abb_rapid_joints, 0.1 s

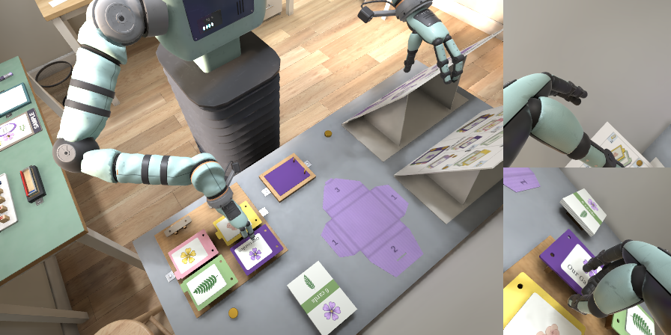R joints 33 57 -56 110 38 -70 88, 462 -239 74, 4 0 -100, 100 0 4, 22, tips 13 28 105, 17 77 107, 4 48 106. L joints 45 57 -21 125 63 -93 75, 525 209 390, 43 -6 -90, -89 14 -43, 81, tips 13 10 103, 18 -89 104, 3 -89 105. Torso joints 311. Base. Camera 714 -304 819, -45 22 -86, 57 82 -9
T_ROB_R: MoveAbsJ [32.6,57.0,-55.9,109.7,37.6,-69.6,88.2], vmax, fine, tool0;
T_ROB_R: g_MoveTo 22.4;
T_ROB_R: Set_thumb [12.7,27.6,104.8];
T_ROB_R: Set_index [17.3,77.3,106.9];
T_ROB_R: Set_middle [3.7,47.9,105.7];
T_ROB_L: MoveAbsJ [45.4,56.8,-21.2,125.1,62.9,-92.6,74.6], vmax, fine, tool0;
T_ROB_L: g_MoveTo 80.6;
T_ROB_L: Set_thumb [12.7,10.3,103.3];
T_ROB_L: Set_index [17.8,-89.0,104.3];
T_ROB_L: Set_middle [3.4,-89.5,105.3];
Set_torso [311.2];
Set_base [0.0,0.0,0.0];

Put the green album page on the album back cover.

T_ROB_R: MoveAbsJ [33.3,60.2,-54.9,109.1,40.2,-66.4,85.2], vmax, fine, tool0;
T_ROB_R: g_MoveTo 53.4;
T_ROB_R: Set_thumb [12.7,2.6,104.8];
T_ROB_R: Set_index [17.3,75.3,105.9];
T_ROB_R: Set_middle [3.7,71.9,105.7];
Set_base [0.2,0.2,0.0];
